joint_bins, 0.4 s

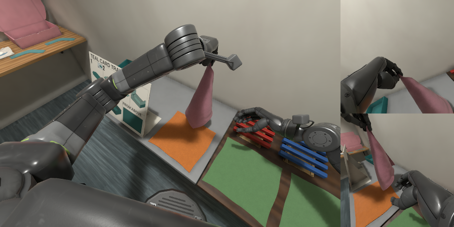R joints 21 61 -30 116 84 -41 31, 417 -169 992, -10 70 -70, 98 20 6, 31, tips 15 24 124, 21 70 125, 4 70 125, -13 71 122, -27 72 110. L joints 68 18 -54 114 23 -91 52, 517 -4 1164, 41 -11 -91, -88 23 -42, 0, tips 15 -54 119, 26 -55 125, 4 -51 123, -12 -50 122, -27 -52 109. Torso joints 359. Base. Head 14 52. Camera 67 16 1444, 59 15 -79, 24 -97 0

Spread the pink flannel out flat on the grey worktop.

128 128 128 128 128 128 128 82 128 128 128 128 128 128 128 128 128 128 128 128 128 128 128 128 128 128 128 128 128 128 0 128 128 128 128 128 128 128 128 128 128 128 128 128 128 128 128 128 128 128 128 128
